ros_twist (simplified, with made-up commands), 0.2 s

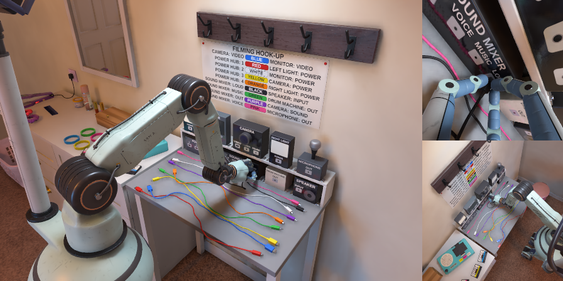R 652 -64 52, 89 -2 -46, 22 -86 46, 10, tips 0 -17 145, 5 3 141, -13 11 146. Base. Camera -289 -666 863, 65 56 -51, 64 -77 -4

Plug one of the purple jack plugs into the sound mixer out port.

twist: {linear: {x: -0.058, y: 0.027, z: 0.043}, angular: {x: -0.02, y: 0.03, z: 0.11}}
gripper: {position: 0.015}
thumb: {thumb_x: 0.000, thumb_y: 0.000, thumb_z: 0.000}
index: {index_x: 0.030, index_y: 0.018, index_z: 0.015}
middle: {middle_x: -0.005, middle_y: 0.000, middle_z: 0.001}
cmd_vel: {linear: {x: 0.000, y: 0.000}, angular: {z: 0.00}}
